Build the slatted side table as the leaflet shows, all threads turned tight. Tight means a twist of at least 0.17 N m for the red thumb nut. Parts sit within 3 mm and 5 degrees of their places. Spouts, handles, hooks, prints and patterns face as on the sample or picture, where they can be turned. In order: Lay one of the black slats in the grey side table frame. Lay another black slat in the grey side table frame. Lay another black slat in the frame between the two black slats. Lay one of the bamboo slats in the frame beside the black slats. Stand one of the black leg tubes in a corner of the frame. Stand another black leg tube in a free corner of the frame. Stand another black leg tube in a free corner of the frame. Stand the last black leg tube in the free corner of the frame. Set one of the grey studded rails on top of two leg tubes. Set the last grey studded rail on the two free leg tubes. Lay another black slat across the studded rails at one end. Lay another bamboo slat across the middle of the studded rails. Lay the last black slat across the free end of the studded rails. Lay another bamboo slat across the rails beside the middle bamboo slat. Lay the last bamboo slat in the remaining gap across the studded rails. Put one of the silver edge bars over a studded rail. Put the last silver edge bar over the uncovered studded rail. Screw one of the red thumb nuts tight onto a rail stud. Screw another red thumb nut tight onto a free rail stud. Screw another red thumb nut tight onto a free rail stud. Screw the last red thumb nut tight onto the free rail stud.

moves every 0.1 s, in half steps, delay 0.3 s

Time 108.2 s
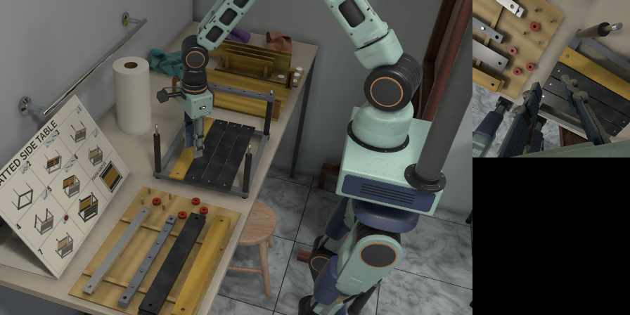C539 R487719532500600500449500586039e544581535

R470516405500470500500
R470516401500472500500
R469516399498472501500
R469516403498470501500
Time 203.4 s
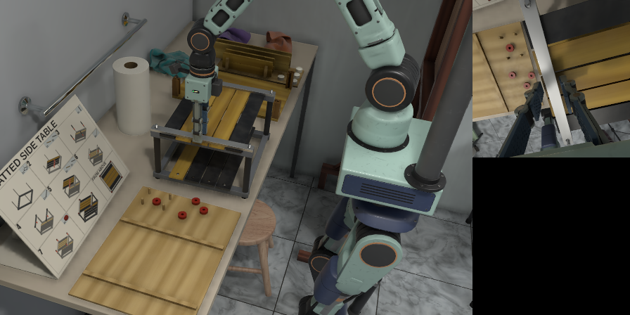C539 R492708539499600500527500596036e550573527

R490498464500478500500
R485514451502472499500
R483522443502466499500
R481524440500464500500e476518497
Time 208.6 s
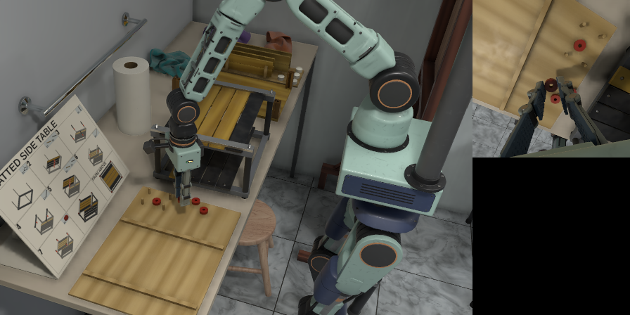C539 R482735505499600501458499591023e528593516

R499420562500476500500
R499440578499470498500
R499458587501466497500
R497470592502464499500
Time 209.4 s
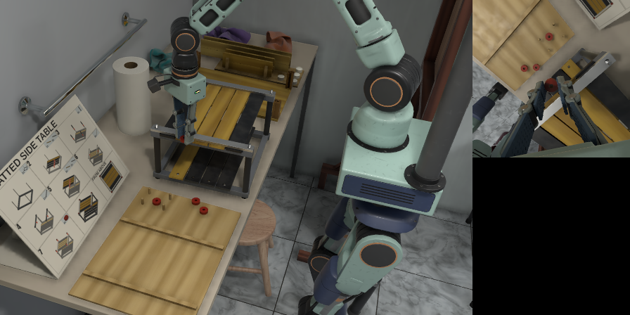C539 R482704532500600500429500570023e548577532

R497478592501462502500
R497478592501464502500
R497476592502464499500
R499478591502464499500
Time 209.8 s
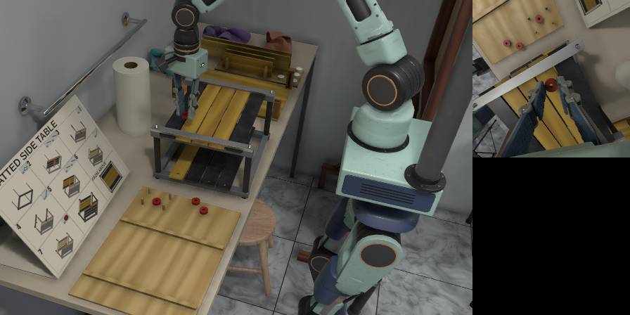C539 R482699552500600500412500547023e553578543

R499478591500464500500
R500476593500464500500e516526546
R499476591501464502500e513528545
R499478591503464501500
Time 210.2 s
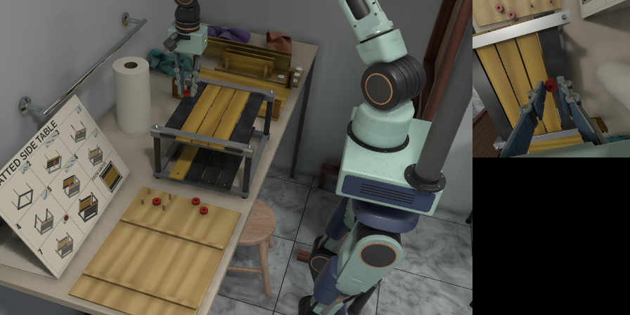C539 R481694573500600500402500521023e556582552

R497478592503464501500
R497476592500464500500
R498478590500464500500
R499486582501468502500
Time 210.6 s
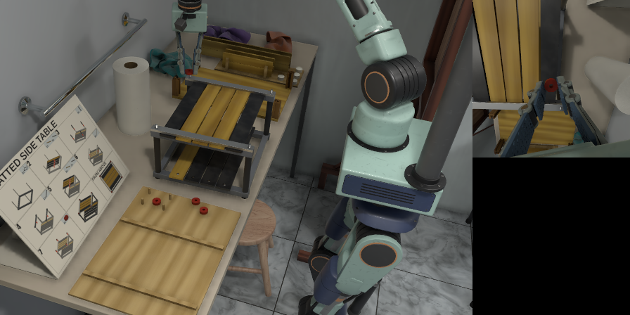C539 R482689593500600501400500494023e559588562

R498498569503472501500
R498522547503480501500
R499544528502488499500
R500544513
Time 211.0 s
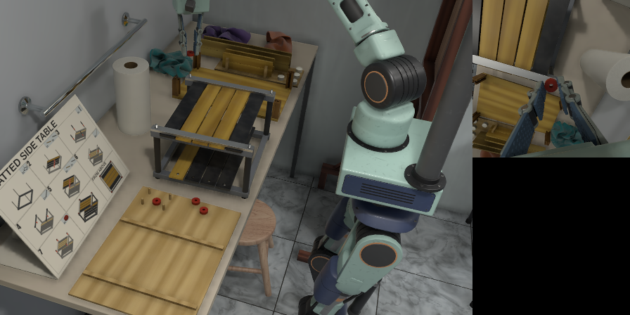C539 R481685612500600500405500469023e557597569

R499528503
R500512500501500502500
hold
hold
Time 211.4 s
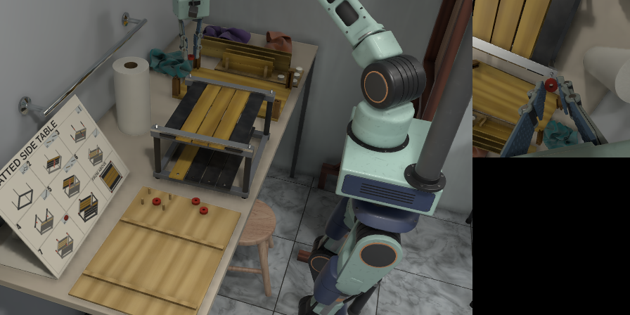C539 R481693617500600501408501461023e555605572

hold
R500506500
R500516500
R498532501
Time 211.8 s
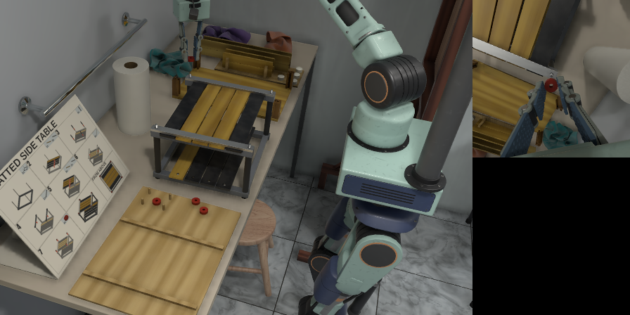C539 R481694617500600501408500461023e555605573

R498540501
R499540498
R499532498
R500524500
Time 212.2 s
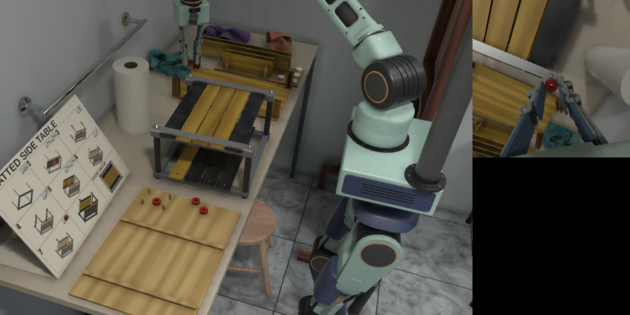C539 R481698618500600501408500461023e555606573

R500518500
R500512500
R500508500
hold
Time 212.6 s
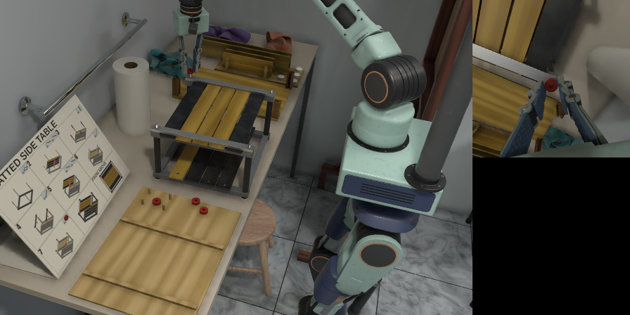C539 R481705618500600501408500461023e554609574

hold
hold
R500504500500514500500
R500508500500532500500
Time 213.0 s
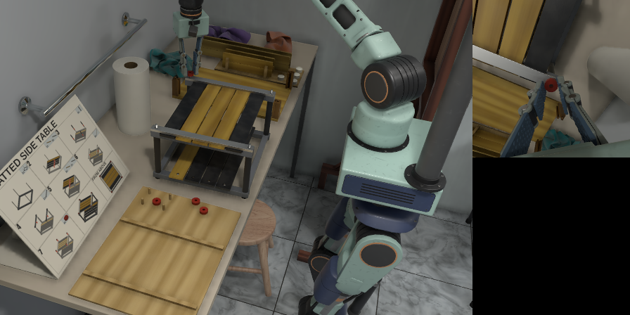C539 R481707618500600501408500461023e554610575

R499506498498562501500
R499504498498592501500
R499504498498604501500
R499504498498606501500e493494490
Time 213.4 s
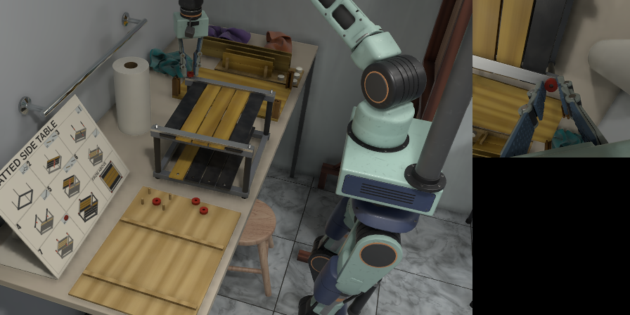C539 R481707618500600501402500478023e553610574

R499504498498608501500
R499504498498606501500
R499504498500606500500
R499504498500606500500
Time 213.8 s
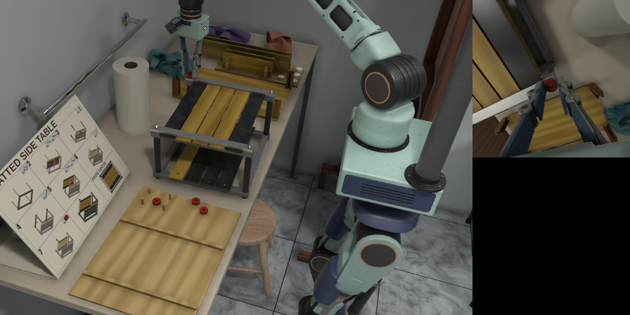C539 R481707618500600501416500554023e551609571

R499504498498608501500
R499504498500606500500
R499506498500608500500
R499506498498608501500
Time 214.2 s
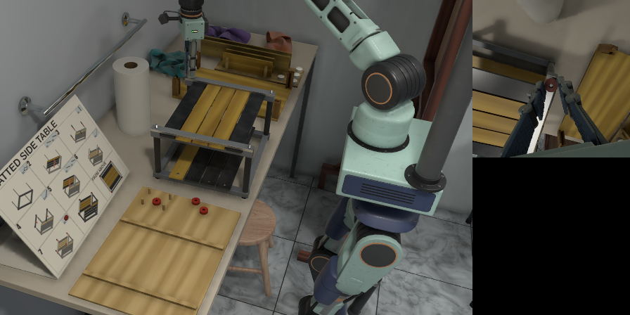C539 R481707618500600501481499598023e548607568

R499506498498606501500
R500506500498608501500
R500506500497608499500e490504490
R500506500497608499500
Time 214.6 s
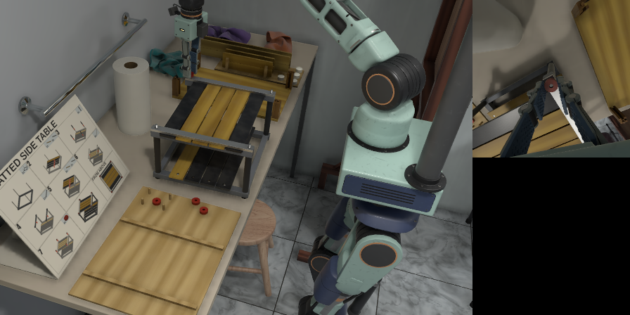C539 R481707618499600501558500581023e545606564

R502506499498606501500
R502506499498608501500
R502506499498606501500
R502506499500608500500
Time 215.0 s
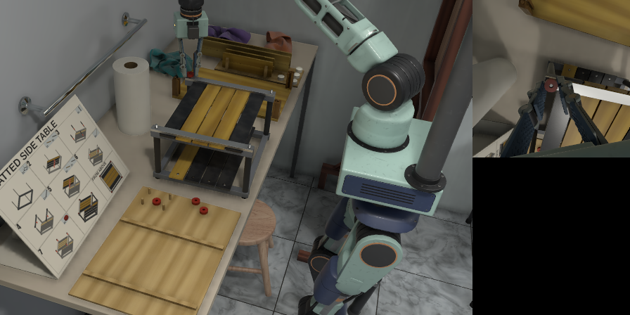C539 R481707618500600501599500512023e541606561

R502506499500608500500
R502506499500606500500
R502506499500606500500
R502506499500608500500
